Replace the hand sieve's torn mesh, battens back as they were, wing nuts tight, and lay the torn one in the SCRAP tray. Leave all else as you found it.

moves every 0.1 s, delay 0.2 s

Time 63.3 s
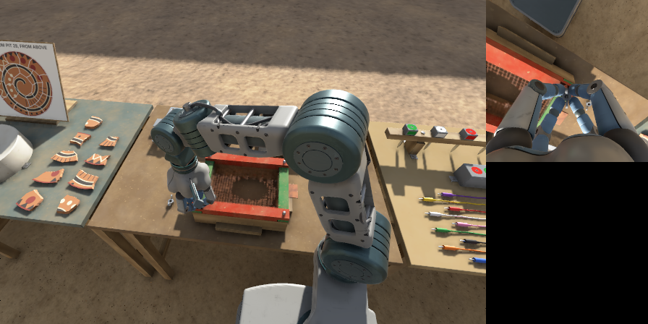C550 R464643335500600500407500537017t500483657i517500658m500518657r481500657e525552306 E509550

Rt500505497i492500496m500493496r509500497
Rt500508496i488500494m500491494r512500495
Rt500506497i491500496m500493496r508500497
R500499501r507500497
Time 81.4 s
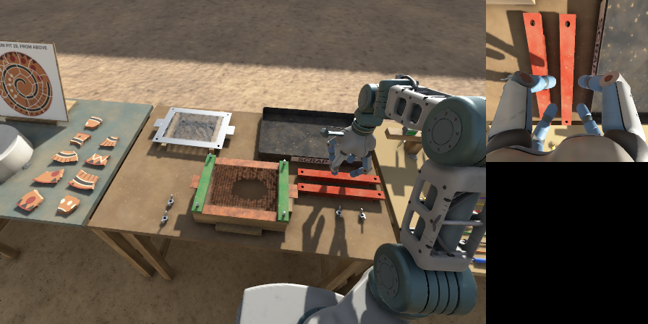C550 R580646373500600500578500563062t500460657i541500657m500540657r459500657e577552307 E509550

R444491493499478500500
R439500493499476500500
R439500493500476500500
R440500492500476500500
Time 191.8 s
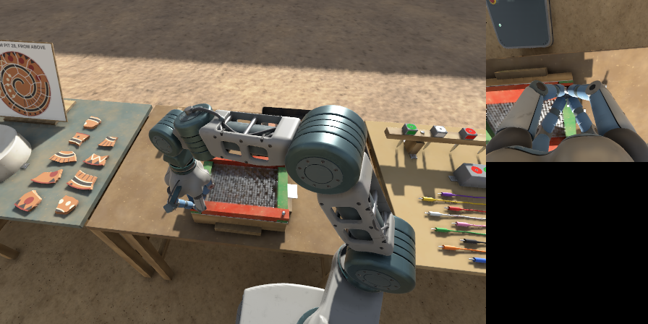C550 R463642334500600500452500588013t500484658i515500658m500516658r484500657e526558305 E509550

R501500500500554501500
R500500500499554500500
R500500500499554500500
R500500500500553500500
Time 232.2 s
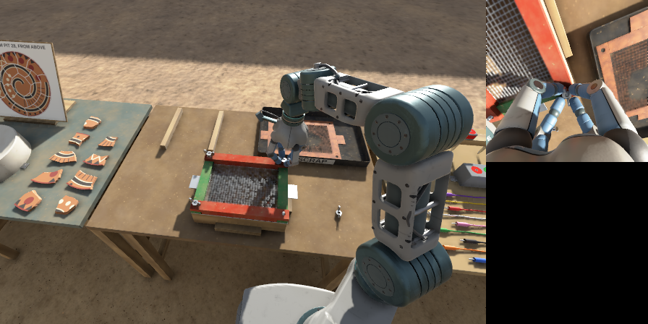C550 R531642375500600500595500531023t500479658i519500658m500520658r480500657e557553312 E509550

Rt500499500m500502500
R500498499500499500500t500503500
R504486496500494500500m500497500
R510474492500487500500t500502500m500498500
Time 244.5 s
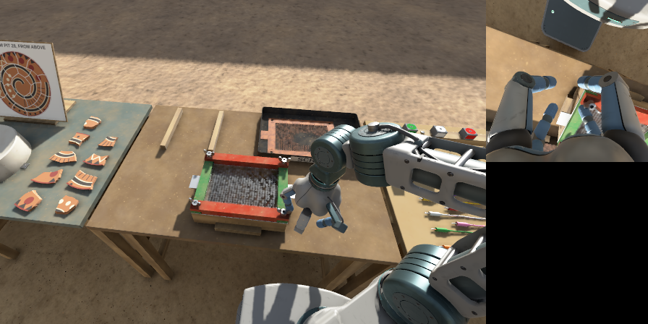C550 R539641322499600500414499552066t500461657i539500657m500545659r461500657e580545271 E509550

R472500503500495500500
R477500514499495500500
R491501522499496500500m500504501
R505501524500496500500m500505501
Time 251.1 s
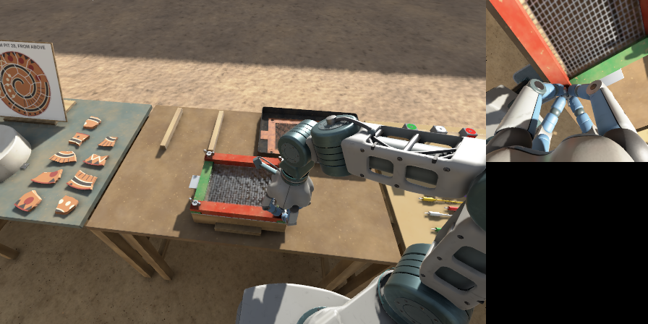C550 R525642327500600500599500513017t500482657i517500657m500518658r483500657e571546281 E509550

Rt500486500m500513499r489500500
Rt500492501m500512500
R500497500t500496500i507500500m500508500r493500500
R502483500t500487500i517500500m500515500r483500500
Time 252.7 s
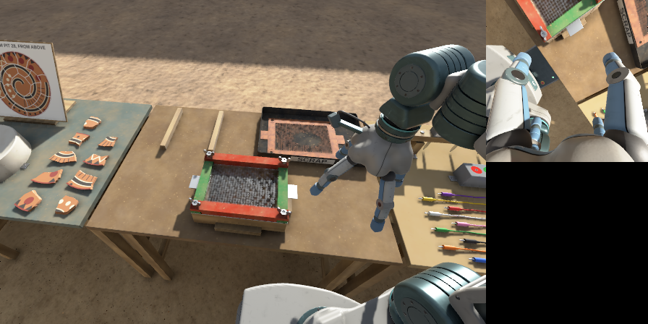C550 R561604323500600500599500512161t500407658i593500658m500594658r407500658e586546255 E509550

R500501500
hold
hold
hold
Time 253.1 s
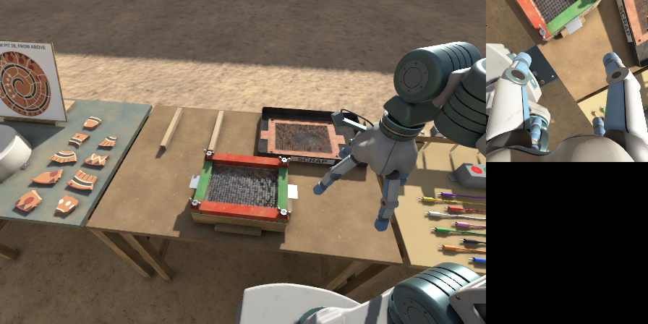C550 R561604323500600500599500512161t500407658i593500658m500594658r407500658e586546255 E509550

hold
hold
hold
hold
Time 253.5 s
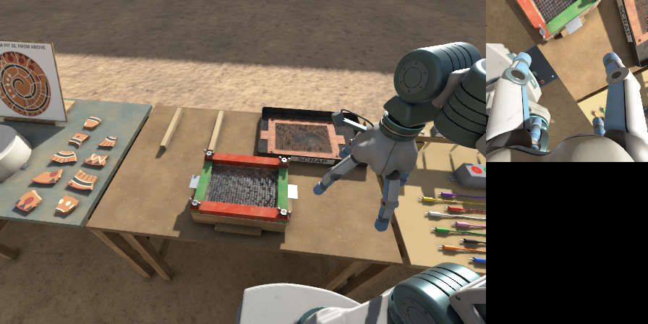C550 R561604323500600500599500512161t500407658i593500658m500594658r407500658e586546255 E509550

hold
hold
hold
hold
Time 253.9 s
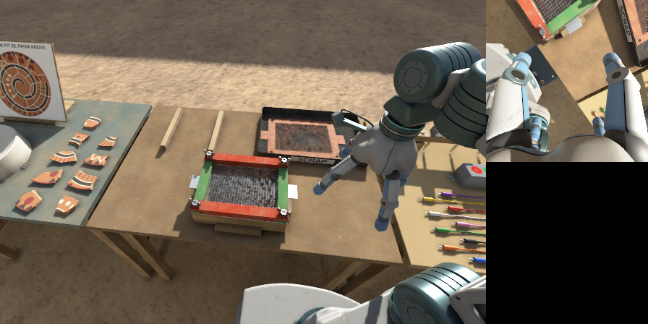C550 R561604323500600500599500512161t500407658i593500658m500594658r407500658e586546255 E509550

done
